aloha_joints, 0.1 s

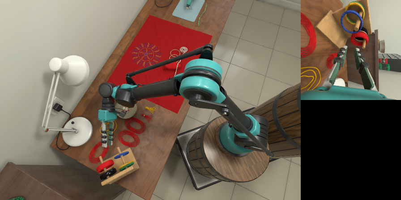R joints 36 43 136 65 103 20, 848 -228 124, 34 84 -42, 55 19 82, 25. Camera 660 -45 967, -9 -36 -93, -94 33 -3
[0.630, 0.753, 2.365, 1.126, 1.792, 0.346, 0.22]

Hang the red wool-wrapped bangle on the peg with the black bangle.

[0.665, 0.690, 2.339, 1.123, 1.824, 0.332, 0.56]
